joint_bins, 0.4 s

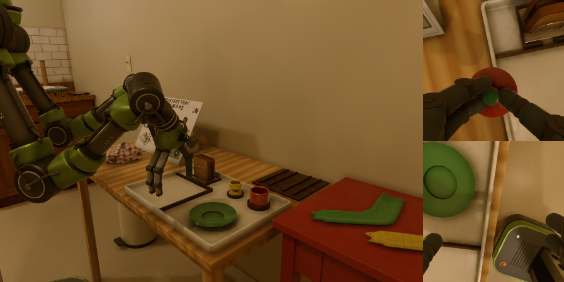R joints 36 12 121 37 -108 136, 462 -419 912, 0 0 -100, -89 -46 0, 106, tips 0 -62 145, 12 61 147, -12 61 146. L joints -27 19 108 28 -95 118, 550 -49 902, 29 2 -96, -5 -100 -4, 8, tips 0 13 146, 12 -10 147, -12 -13 147. Torso joints 548. Base. Camera 245 -1069 1201, 43 86 -27, 89 -45 -2

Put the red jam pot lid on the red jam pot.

128 128 128 128 128 128 215 128 128 128 128 128 128 128 128 128 128 128 128 128 128 128 0 128 128 128 128 128 128 128 128 128 128 120 37 146
